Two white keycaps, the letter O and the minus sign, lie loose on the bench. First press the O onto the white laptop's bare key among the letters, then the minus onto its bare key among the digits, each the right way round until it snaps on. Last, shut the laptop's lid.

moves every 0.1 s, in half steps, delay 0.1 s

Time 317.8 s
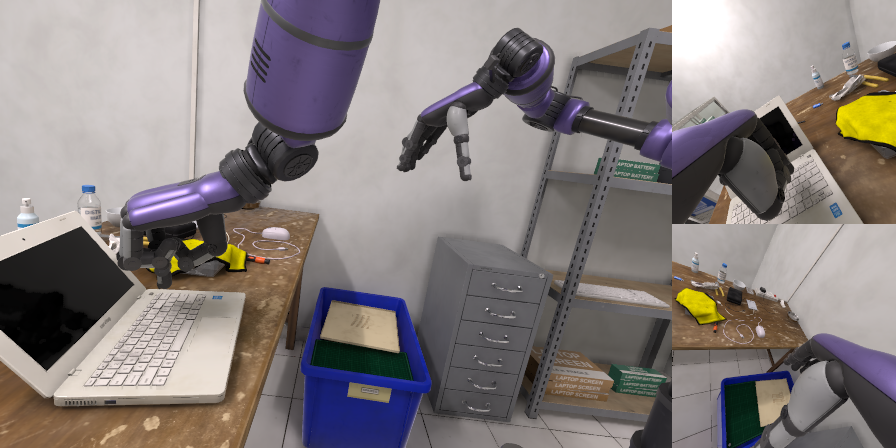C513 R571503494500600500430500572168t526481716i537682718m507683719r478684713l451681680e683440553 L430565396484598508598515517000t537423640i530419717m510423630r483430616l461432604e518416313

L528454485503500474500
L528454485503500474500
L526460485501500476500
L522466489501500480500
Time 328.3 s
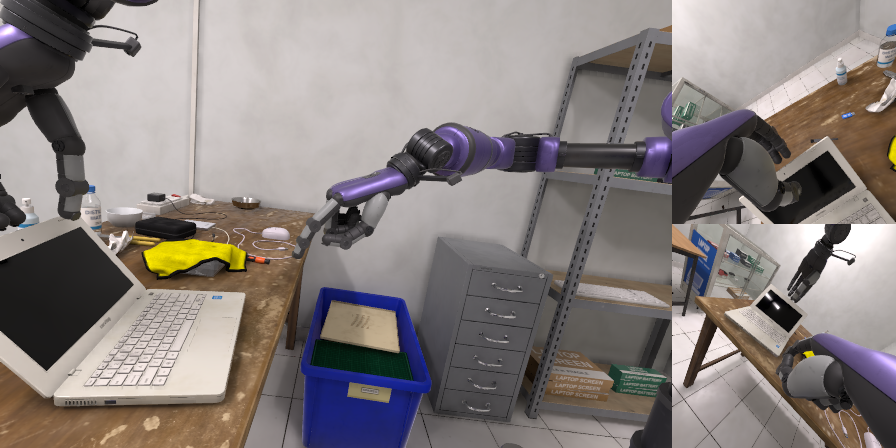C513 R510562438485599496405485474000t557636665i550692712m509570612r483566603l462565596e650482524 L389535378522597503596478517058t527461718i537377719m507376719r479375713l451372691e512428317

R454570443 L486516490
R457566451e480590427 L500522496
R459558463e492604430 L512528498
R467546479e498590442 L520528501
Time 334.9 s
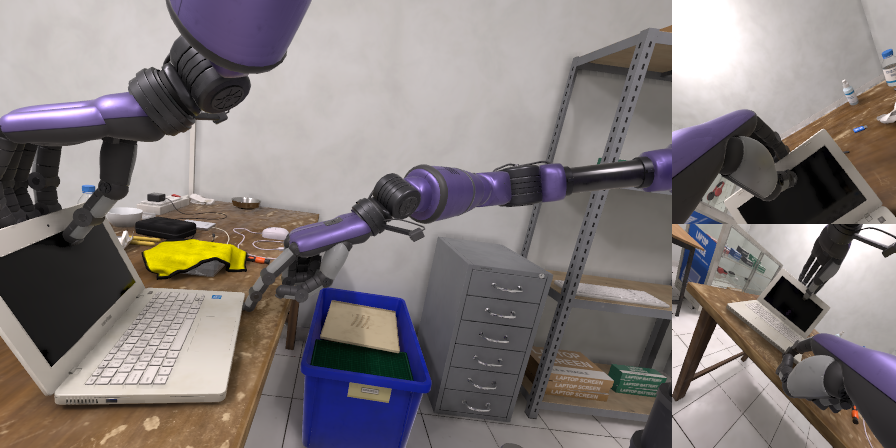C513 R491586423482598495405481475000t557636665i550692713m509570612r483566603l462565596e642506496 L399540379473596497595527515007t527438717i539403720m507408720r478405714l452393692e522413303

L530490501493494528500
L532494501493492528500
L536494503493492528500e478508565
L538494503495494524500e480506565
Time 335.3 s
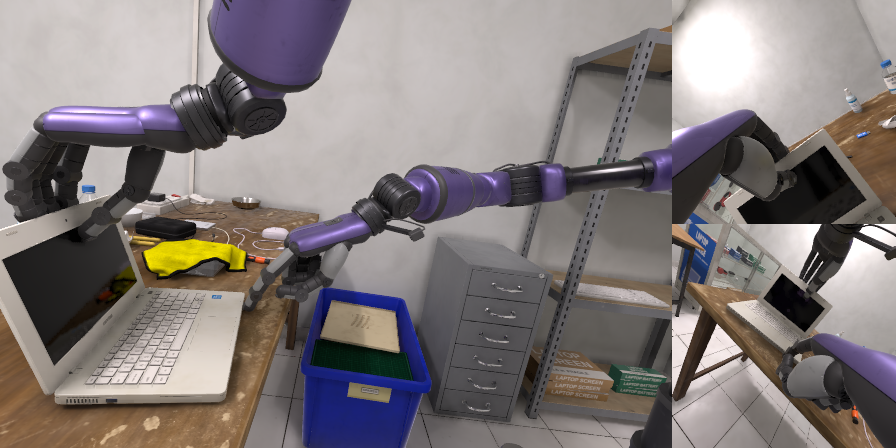C513 R491586423482598495405481475000t557636665i550692713m509570612r483566603l462565596e642506496 L405537380460592495591540514007t526438717i537403720m507407720r478405714l452393692e523412303

L538494501
L534498501
L520500499l502505499
L510502496
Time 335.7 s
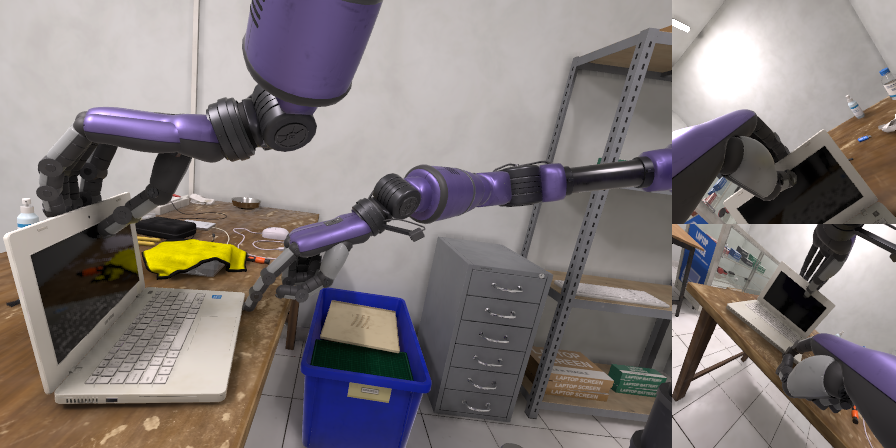C513 R491586423482598495405481475000t557636665i550692713m509570612r483566603l462565596e642506496 L412536381453588493587547513005t526438717i536405719m507408719r478406714l452395691e523410304

hold
hold
L518500499
L534500501
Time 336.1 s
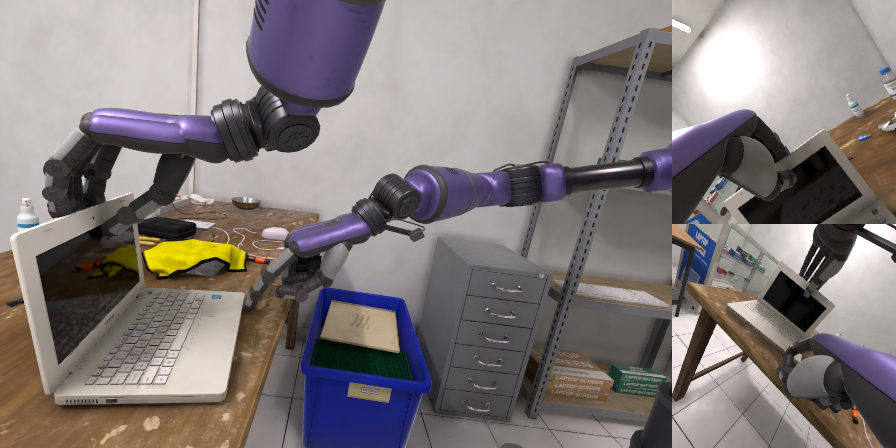C513 R491586423482598495405481475000t557636665i550692713m509570612r483566603l462565596e642506496 L412536381453588493587547513005t526438717i536406719m507408719r478406714l452395691e523410304

L548502503
L558504506i499524490m501512493l501503499e487504550
L564510506500496502500e489500552
L564512506500496498500e487506542
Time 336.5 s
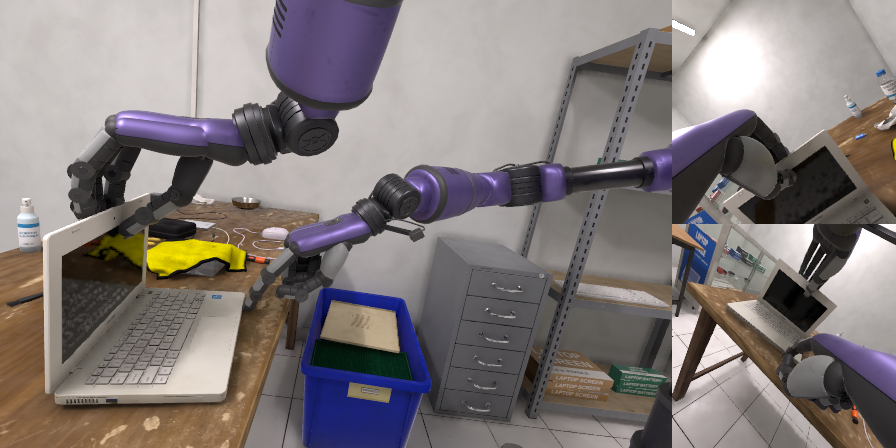C513 R491586423482598495405481475000t557636665i550692713m509570612r483566603l462565596e642506496 L420535382452587493586549514002t527436717i537408719m508408719r478407714l453397691e524409305

L562518508500496496500t505463485m500513494r501509496l499500500e477530517
L560522506500496494500e474540509
L554526504500498492500
Ri501501499 L552526503502500490500t503471490i497517493m501509496r501505498
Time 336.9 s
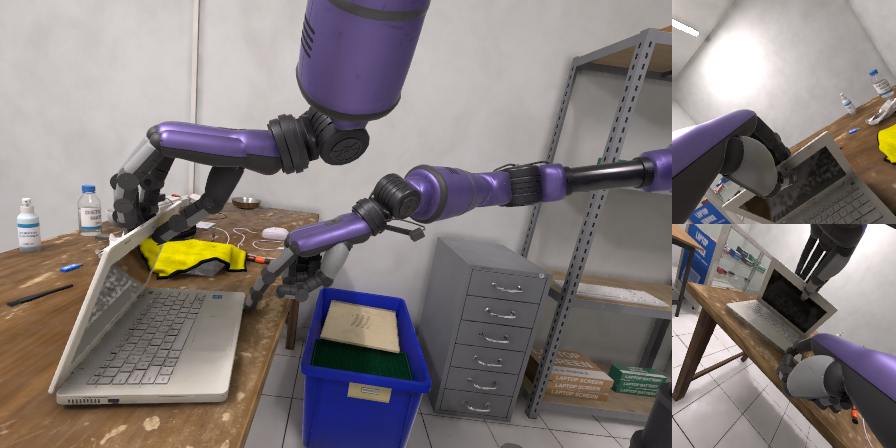C513 R491586423482598495405481475000t557636665i550691713m509570612r483566603l462565596e642506497 L432538385452587492586549515000t527435717i538409718m507409718r479409713l453398690e523411303

Ri501502499 L552524505502500488500t501490497i499505498m500503499r500501500
L550522505502498486500t500501500i500499500m500499500r500498501
L546522503502498486500t500502500i501498500m500498500r500497500l500498500
Ri501504498 L542522503502500486500t500501500i500502499m500501499r500499500l500499500
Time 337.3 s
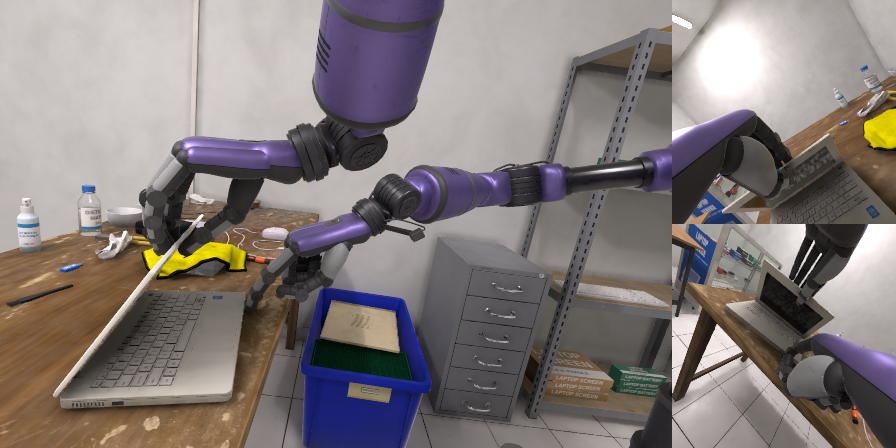C513 R491586423481598494405481475000t557636665i550690713m509570612r483566603l462565596e642506497 L442543386457590493589543516003t527435717i538406719m507407719r478408713l453398690e522413303

L540526503502500486500t500502500i500503499m500502499r500500499l500498500e489504530
R502498498i500505498 L542528503502500486500t500505500i500499498m500499498r500496499l500495500
L544532503500500484500t500513500i500487498m501490497r500484499l500486500
L542534503501500482500t500504500i498495498m500494497r500490499l499495500
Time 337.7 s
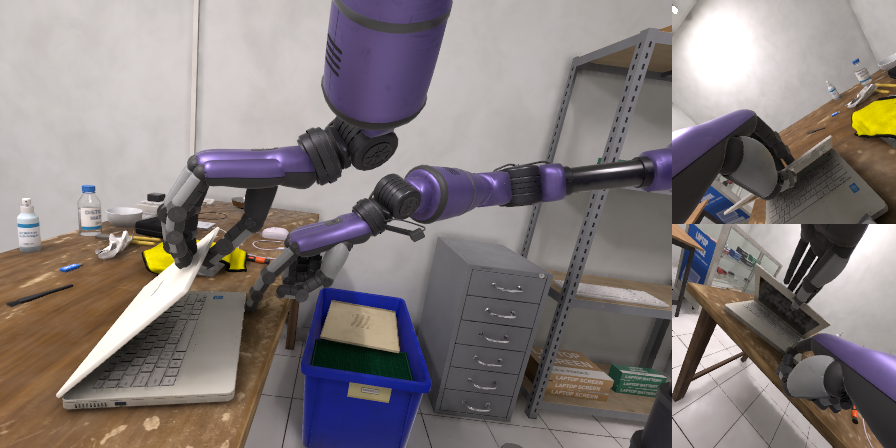C513 R491586423481598494405481475000t557636665i550690713m509570612r483566603l462565596e642506497 L450547388464593494592536516012t527438717i539400720m507401721r478404713l453395690e522413302

Ri500506498 L540538503502500484500t499508501i498491499m500489498r500485500l499491500
Ri501506498 L540544501502500484500t499506501i497493499m500492499r500492500l500493500
Ri501506498 L538548499502500484500t499515500i497485498m501485498r500486501l500484500
Ri501506498 L534550499503500482500t500516500i497482498m501483499r500486500l500484500
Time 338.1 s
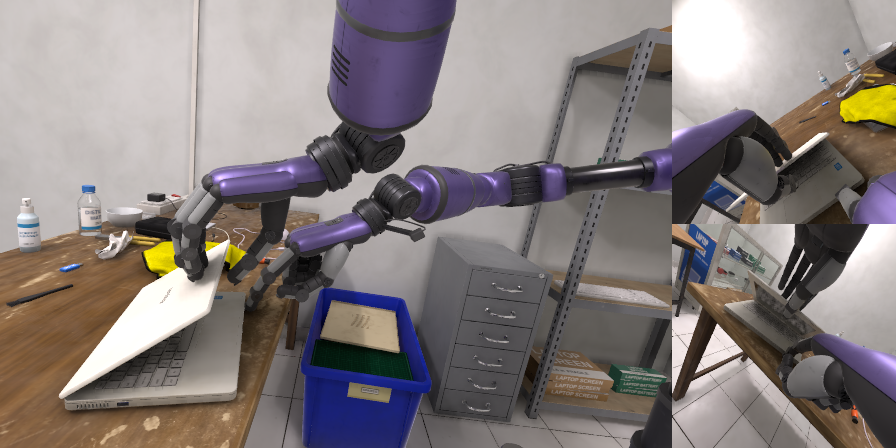C513 R491586423482598495405481475000t557636665i550691713m509570612r483566603l462565596e642506497 L458554389473596495595527517040t526449718i537384719m507383718r478386712l452382691e521415303

L526550499503500482500t500510500i499485499m500486500r500489500l500491500e483522524
L520550497505500482500i500492500e483524524
L514550496504500484500i500498501m500501501
L510548494502500484500i501502501m500505502
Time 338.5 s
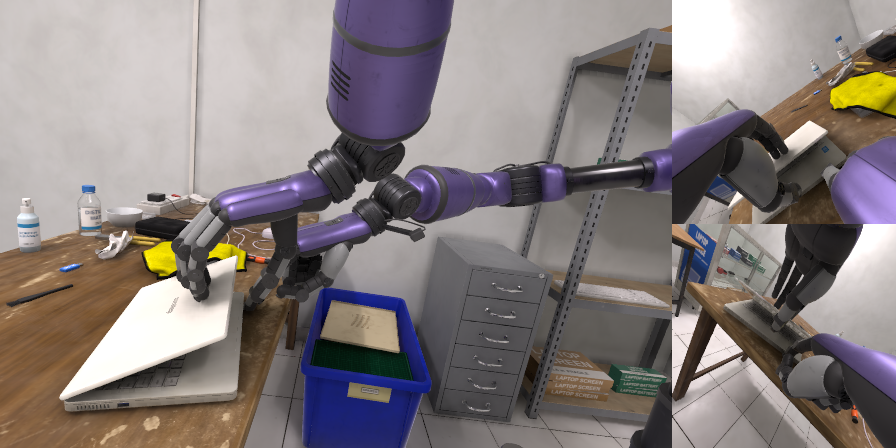C513 R491586423482598495405481475000t557636665i551693712m509570612r483566603l462565596e642506496 L464563390482598497597518517073t526463718i535365717m507363717r478373713l452368691e519418304

L506546494502500484500i501505502m500506503
L506540494504500486500i502507502m499507503
Ri500502499 L504532494504500490500i501507501m499507502
L504526494502500492500i501507500m499507501
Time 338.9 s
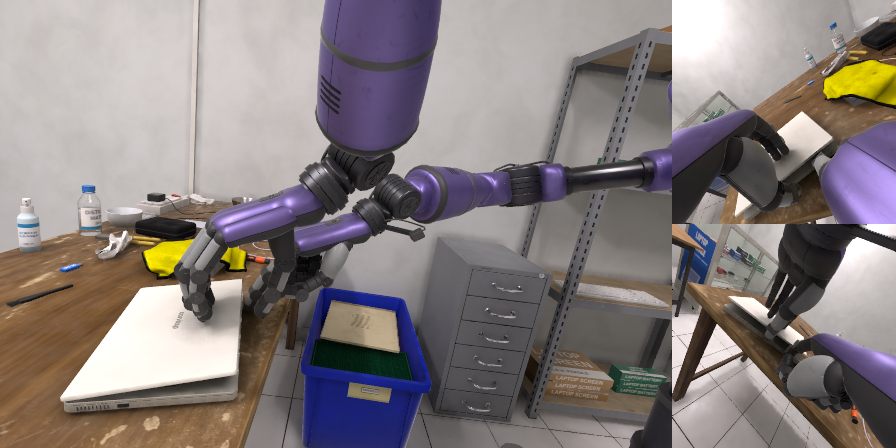C513 R491586423481598494405481475000t557636665i551694712m509570612r483566603l462565596e642506497 L465570391489599498598511517069t526463718i536368720m507367719r478372713l452369691e517422303

Ri500501500 L506522494i501505500m500507500
L506516494i501504500
Lm500505500
Ri500500499 Lm500503500
